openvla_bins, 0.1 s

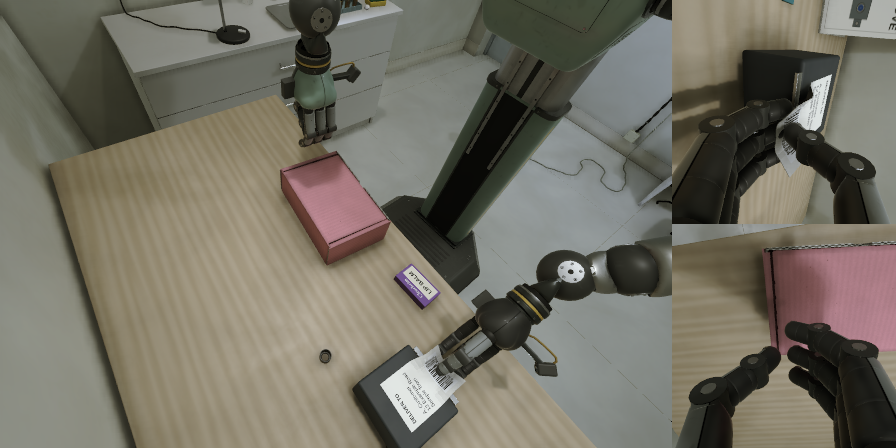R -54 -188 667, -10 56 83, 52 74 -43, 5, tips 0 -12 145, 23 10 146, 0 11 147, -23 10 146. L 180 233 527, -74 66 15, -38 -23 -90, 0, tips 0 9 144, 23 -3 145, 0 -7 147, -23 -3 144. Base. Camera 625, 10 -56 -82

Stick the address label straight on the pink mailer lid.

128 128 128 128 128 128 11 128 128 128 128 128 128 128 128 128 128 128 128 129 126 127 128 128 128 0 128 128 128 128 128 128 128 128 128 128 128 128 128 128 128
